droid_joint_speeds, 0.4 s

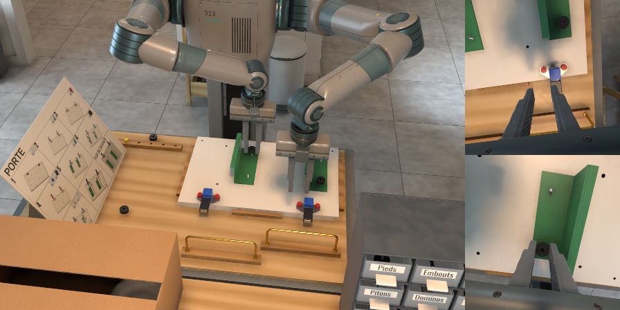R joints 104 -2 -108 110 -82 69 107, 428 113 861, 0 -1 -100, 0 -100 1, 23. L joints 111 39 -116 92 -74 77 48, 654 261 930, 0 0 -100, 0 100 0, 30. Torso joints 629. Base. Camera 1726 241 1935, -76 -11 -65, -14 99 -1

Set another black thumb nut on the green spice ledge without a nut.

[-0.02, 0.01, -0.01, 0.01, -0.04, -0.03, 0.01, 0.99, 0.00, 0.00, 0.00, 0.00, 0.00, 0.00, 0.00, 0.76, 0.000, 0.000, 0.000, 0.000]
